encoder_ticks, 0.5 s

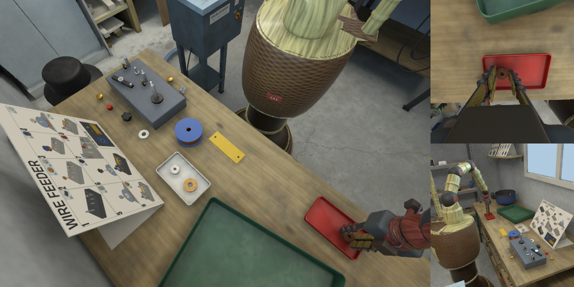R joints -34 38 35 72 0 34 52, 558 361 799, 0 0 -100, -30 -95 0, 30. Torso joints 268. Camera 748 3 1438, -40 -17 -90, -43 90 2
1656,2483,2450,2869,2044,2432,2639,30,268

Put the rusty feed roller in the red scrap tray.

1656,2496,2452,2861,2043,2422,2640,24,268
